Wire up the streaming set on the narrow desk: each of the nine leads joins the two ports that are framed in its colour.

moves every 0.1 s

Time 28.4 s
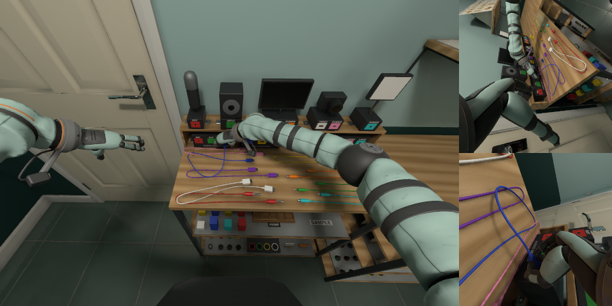C548 R492627372496590544400495503003t515527591i515548592m505538553e568571304 L427585325484590541407500462081t513510603i518411604m503410605e366561246 E500541

Rt504526482i506477480
R501499500
Rt503524485i505479483m500500499
R502498501500499500500t503522486i505480484
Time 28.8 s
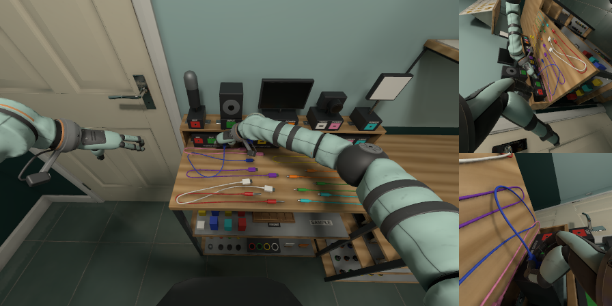C548 R492627372496590544400495503003t515527591i515548592m505538553e568572304 L427585325484590541407500462081t513510603i518411604m503410605e366561246 E500541

R502498502500497501500t503525483i505478481
R502499503500496500500t503527481i506476479
R502499505500496500500
R502499505500496500500
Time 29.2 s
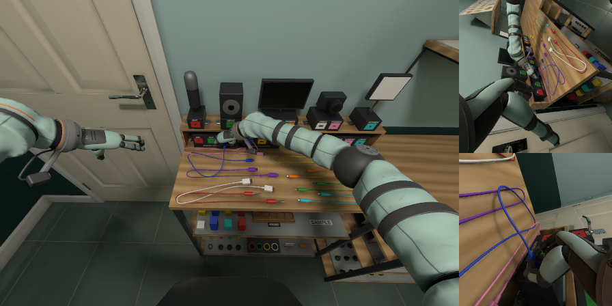C548 R492627373494590543400495498003t517528591i516548592m505538552e566573305 L427585325484590541407500462081t513510603i518411604m503410605e366561247 E500541

R502499505500497500500
R502500505500497500500
R502499506500496500500
R502499507
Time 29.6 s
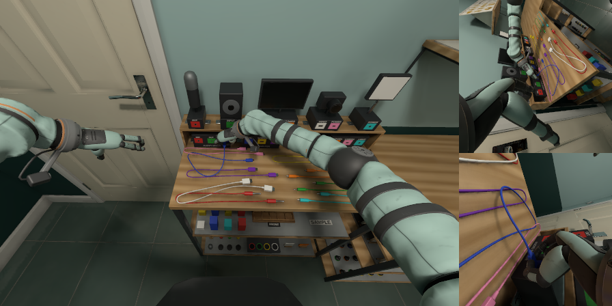C548 R492627375492590543400495492003t517528591i516548592m505538552e563574305 L427585325484590541407500462081t513510603i518411604m503410605e366561247 E500541

R502500507t502526480i506476480
hold
hold
hold
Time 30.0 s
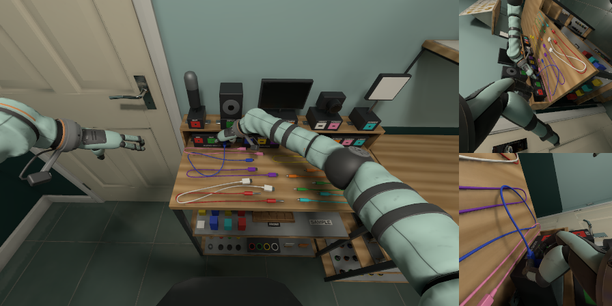C548 R492627376492590543401495491002t519528591i516549592m505538552e562574305 L426585326484590541407500462081t513510603i518411604m503410605e366561248 E500541

hold
hold
R502500502
R502500499
R501500498
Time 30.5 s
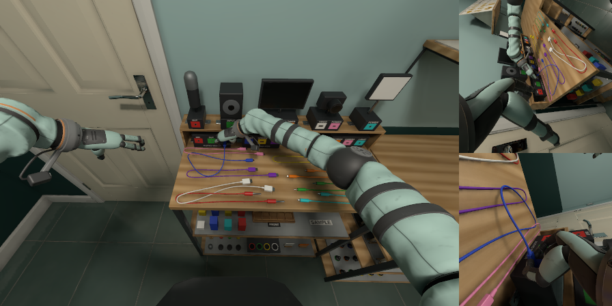C548 R492627375492590543401495491002t519528591i515549592m505538552e563574304 L427585325484590541407500462081t513510603i518411604m503410605e366561247 E500541

R501500497t500521486i505480486
R501500497t500508496i502492496
Rt500499500i501500500
R501500497t501498500i500501500
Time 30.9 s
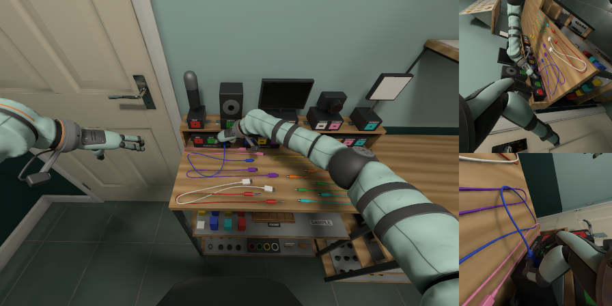C548 R492627374492590543400495491003t519527591i516549592m505538552e564574304 L427585325484590541407500462081t513510603i518411604m503410605e366561246 E500541

Rt500497500i499502500
Rt500497500i499503500
Rt499495499i499506499m500500502
Rt498496499i499507499m500499505
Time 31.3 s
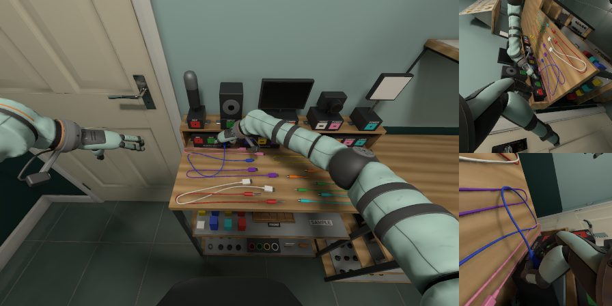C548 R492627373492590543401495491010t518523591i515554592m505537553e564574304 L427585325484590541407500462081t513510603i518411604m503410605e366561246 E500541

Rt497498500i499504500m500499507
Rt497500500m500499506
R501497497m500500505
R501492490
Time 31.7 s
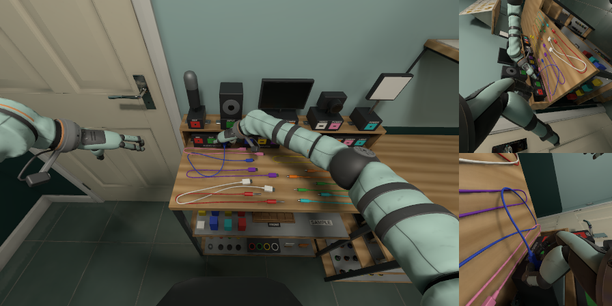C548 R492627373492590543401495491011t515522591i514557592m505536560e565574304 L427585325484590541407500462081t513510603i518411604m503410605e366561246 E500541

R502485481t499500500e521487500
R503476472m500500501
R505470467500501500500
R509473470499507500500
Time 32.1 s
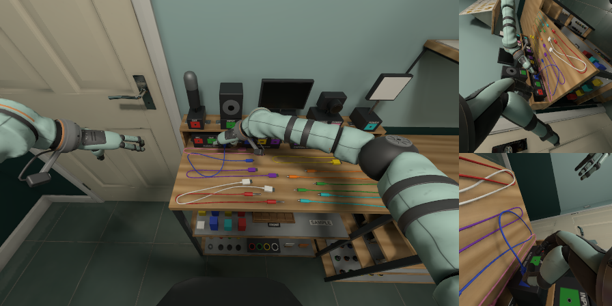C548 R493617361493590544400495494011t515522590i514557592m505536562e576566304 L427585325484590541407500462081t513510603i518411604m503410605e366561246 E500541

R512481477499515500500
R512489484499521500500
R511494488498524500500
R510495491499525500500
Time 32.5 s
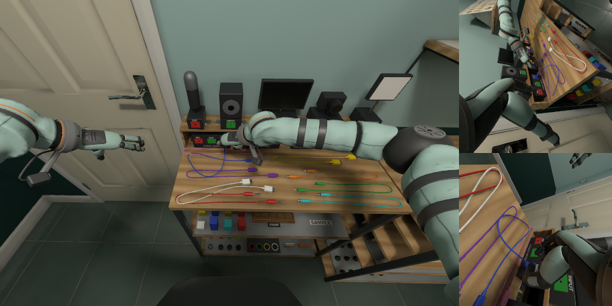C548 R498613356505590543402496521011t515522590i514557592m505536562e584559303 L426585325484590541407500462081t513510603i518411604m503410605e366561246 E500541

R511495493499526499500
R512496494499526499500
R512497494500526500500
R513498496500526500500
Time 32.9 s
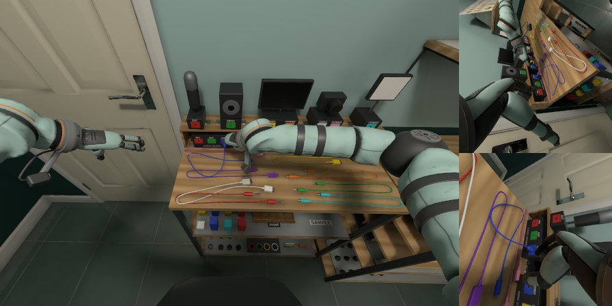C548 R504612353523590536420496560011t514522590i514557592m505536562e584561303 L427585325484590541407500462081t513510603i518411604m503410605e366561246 E500541

R513499497499526499500
R513500498499526499500
R514500500500526499500
R514501502500526499500
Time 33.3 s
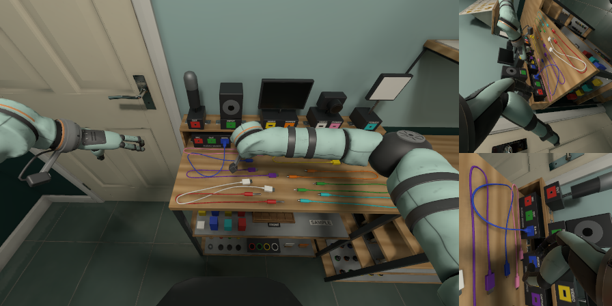C548 R510612353535590525445498584011t514522590i514557592m505536562e580563304 L427585325484590541407500462081t513510603i518411604m503410605e366561246 E500541

R513502503500526499500
R513503504499526499500e482500505
R512504504499524499500
R510506504500521499500
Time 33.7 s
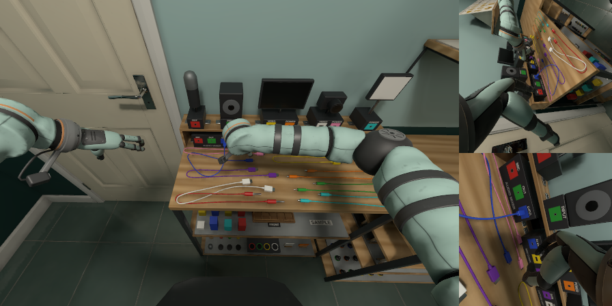C548 R515614354542590509481499598011t514522590i514557592m505536562e573563305 L427585325484590541407500462081t513510603i518411604m503410605e366561246 E500541

R509508505500517499500
R508515507500510500500
R506522508
R504520506
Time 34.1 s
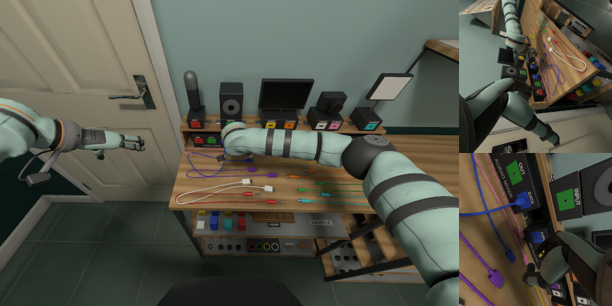C548 R519622358544590501498500600011t514522590i514557592m505536562e569567305 L427585325484590541407500462081t513510603i518411604m503410605e366561246 E500541

R502514504
R501507502
hold
hold
hold
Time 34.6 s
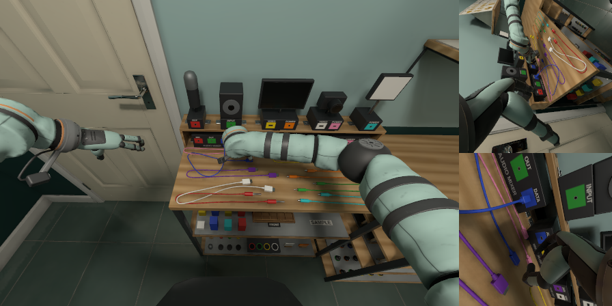C548 R519625359544590502497500600011t514522590i514557592m505536562e568569305 L427585325484590541407500462081t513510603i518411604m503410605e366561246 E500541

hold
R499507498
R497516498500499500500
R497520499
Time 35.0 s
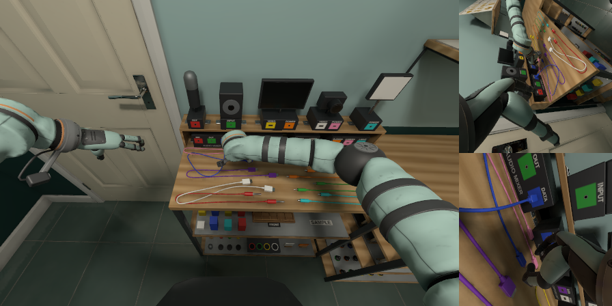C548 R517630359544590502496500600011t514522590i514557592m505536562e566571304 L427585325484590541407500462081t513510603i518411604m503410605e366561246 E500541

R498519499
R500514499
R501509499
R501504498
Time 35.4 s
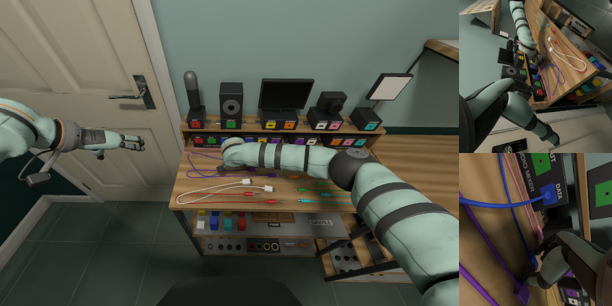C548 R517636359544590502496500600011t514523590i514557592m505536562e564575303 L427585325484590541407500462081t513510603i518411604m503410605e366561246 E500541

Rt500499500
hold
R501500499t500503500i500497500
Rt501505500i501495500
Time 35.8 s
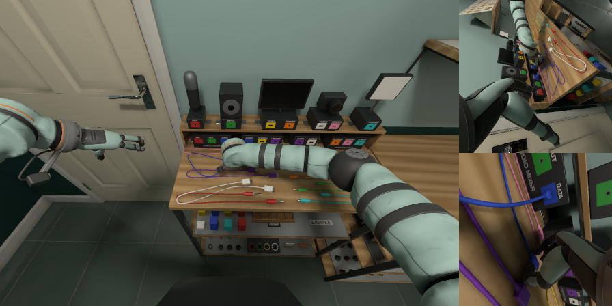C548 R517636359544590502496499600010t514523590i514556592m505536562e564575303 L427585325484590541407500462081t513510603i518411604m503410605e366561246 E500541

Ri501495500
Ri501495500
Ri501495500
Rt500501500i501495500
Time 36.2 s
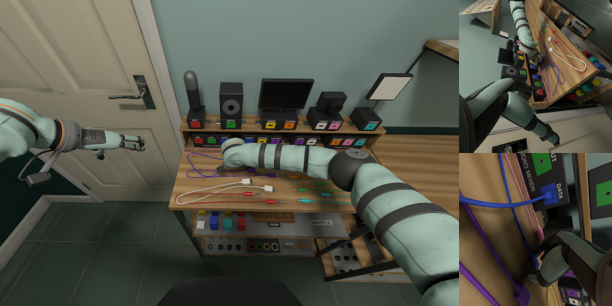C548 R517636359544590502496499600004t515527590i515551591m505536562e564575303 L427585325484590541407500462081t513510603i518411604m503410605e366561246 E500541

Rt500502500i500497500
Rt500499499i500499499
Rt500502498i500497498m500500498
Rt501504497i501495497m500500497
hold
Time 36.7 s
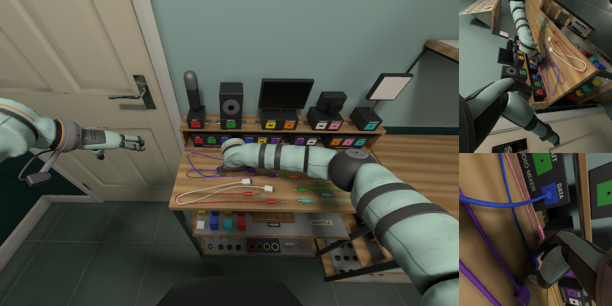C548 R517637359544590502496500600003t515527589i515549590m505536560e564575303 L427585325484590541407500462081t513510603i518411604m503410605e366561246 E500541

Rt501505498i501494498m500500497
Rm500500497
hold
Rm500500497
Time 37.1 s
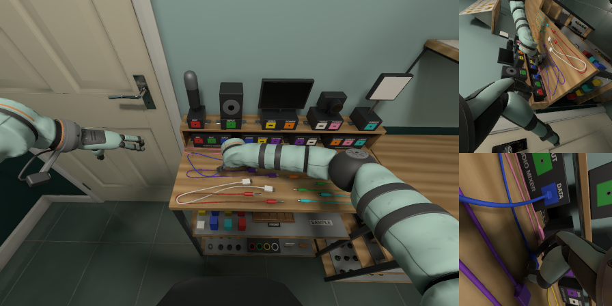C548 R517637359544590502496500600003t515527590i515549591m505536557e564575303 L427585325484590541407500462081t513510603i518411604m503410605e366561246 E500541

R501498499t500507497i501493497
R501489498t500509496i501492496m500500498
R501480498500499500500t500508497i501493497m500500498e503488503
R501474496500496500500t500504498i501496498
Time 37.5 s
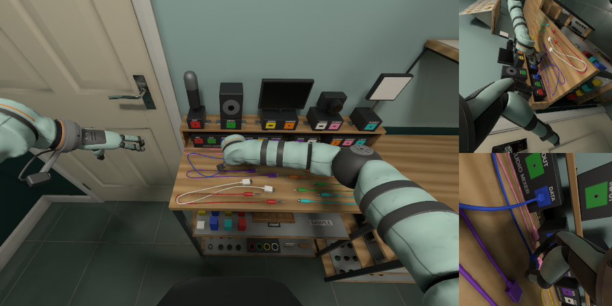C548 R517632358544590503495500600003t515527590i515549591m505536554e566573304 L427585325484590541407500462081t513510603i518411604m503410605e366561246 E500541

R501473494500492500500t501503499i501496499m500501498
R501479493500485500500t501504499i501496498
R501485494500478500500t500503499m500501499
R502489494500475500500
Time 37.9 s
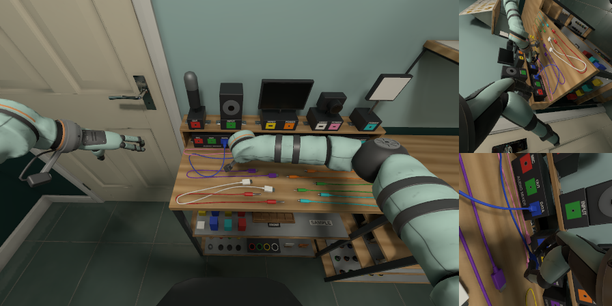C548 R517624356542590514469499595003t515527590i516549591m505538553e574568304 L427585325484590541407500462081t513510603i518411604m503410605e366561246 E500541

R502490493500474500500t500505498
R502489492500474500500i501495497
R502489493500474500500t501507497i501494497
R502490493500474500500i501493496e523486493
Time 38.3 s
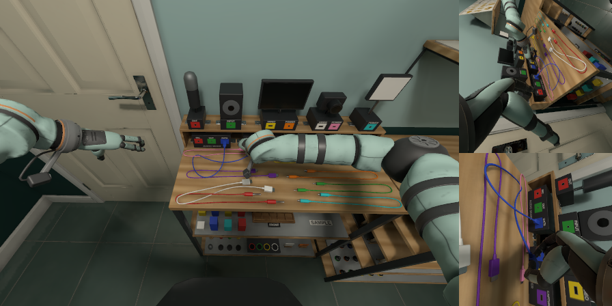C548 R517620354535590528438499579003t515527590i516549591m505538553e586564301 L427585325484590541407500462081t513510603i518411604m503410605e366561246 E500541

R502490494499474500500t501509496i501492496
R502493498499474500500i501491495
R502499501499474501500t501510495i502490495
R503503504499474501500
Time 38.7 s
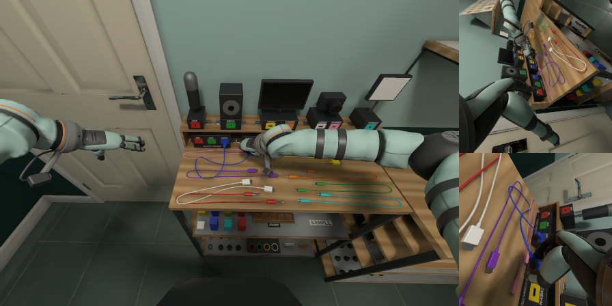C548 R517618354522590538413500549003t515527590i515549591m505538553e594558299 L426585325484590541407500462081t513510603i518411604m503410605e366561246 E500541

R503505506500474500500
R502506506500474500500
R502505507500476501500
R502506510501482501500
